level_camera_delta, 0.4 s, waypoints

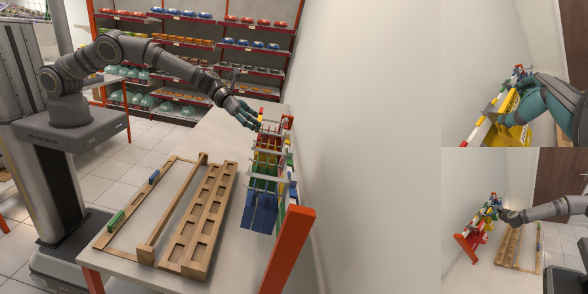R 131 215 566, 90 37 -21, -23 0 -97, 55, tips 13 6 104, 18 74 106, 4 74 105. Base. Camera 1313, 5 48 87, 99 -11 0

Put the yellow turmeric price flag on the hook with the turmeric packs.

R500510500500500500498t499500500i500501500m500501500 B500500500
